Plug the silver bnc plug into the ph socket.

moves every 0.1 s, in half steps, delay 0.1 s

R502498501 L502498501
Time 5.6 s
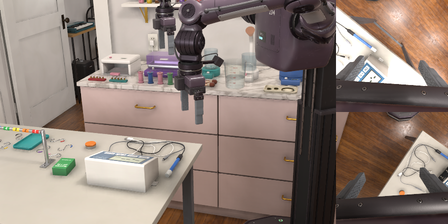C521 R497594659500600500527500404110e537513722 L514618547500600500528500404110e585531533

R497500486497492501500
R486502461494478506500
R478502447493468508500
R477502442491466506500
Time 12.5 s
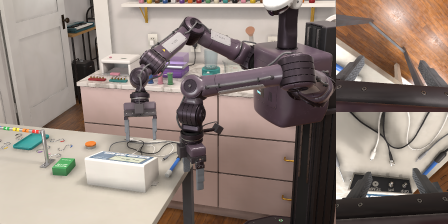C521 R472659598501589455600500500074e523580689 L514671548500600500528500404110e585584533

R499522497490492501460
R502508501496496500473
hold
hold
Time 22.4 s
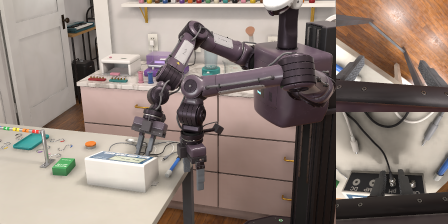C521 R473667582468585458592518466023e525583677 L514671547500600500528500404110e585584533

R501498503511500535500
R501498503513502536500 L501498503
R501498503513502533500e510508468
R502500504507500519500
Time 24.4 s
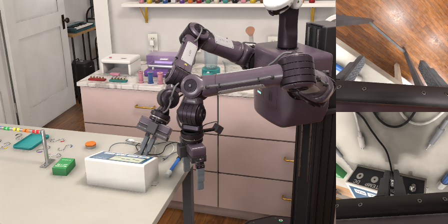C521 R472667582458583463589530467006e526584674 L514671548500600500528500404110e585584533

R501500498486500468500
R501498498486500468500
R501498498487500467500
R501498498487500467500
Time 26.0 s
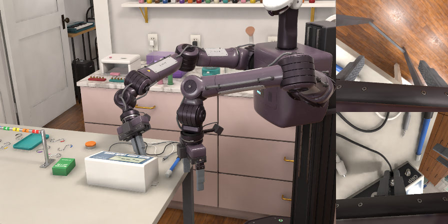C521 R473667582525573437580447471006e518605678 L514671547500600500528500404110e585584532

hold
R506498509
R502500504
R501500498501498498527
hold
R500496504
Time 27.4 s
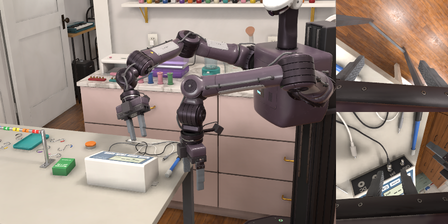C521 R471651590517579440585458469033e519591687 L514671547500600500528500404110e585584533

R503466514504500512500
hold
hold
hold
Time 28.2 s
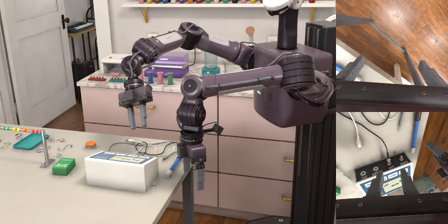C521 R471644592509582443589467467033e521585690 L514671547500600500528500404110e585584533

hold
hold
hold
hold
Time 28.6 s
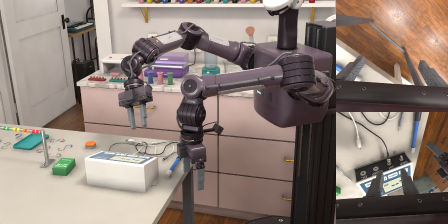C521 R471644592509582443589467467033e521585690 L514671547500600500528500404110e585584533

done
